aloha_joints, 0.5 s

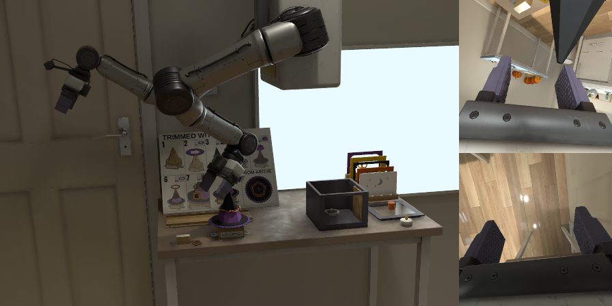R joints 52 -1 -10 72 3 -93 10, 725 -170 411, 50 0 -87, 0 -100 0, 94. L joints 71 -8 -143 115 42 -101 6, 276 50 162, 59 33 -73, -60 79 -13, 61. Torso joints 601. Base. Camera 399 1548 628, -11 -97 -23, -99 13 -3
[1.242, -0.142, -2.487, 2.008, 0.735, -1.769, 0.113, 0.65, 0.902, -0.016, -0.171, 1.249, 0.048, -1.624, 0.171, 1.00, 0.601, 0.000, 0.000, 0.000]

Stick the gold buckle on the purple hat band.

[1.232, -0.034, -2.567, 2.074, 0.330, -1.758, -0.183, 0.58, 0.902, -0.017, -0.171, 1.249, 0.048, -1.625, 0.172, 1.00, 0.601, 0.000, 0.000, 0.000]
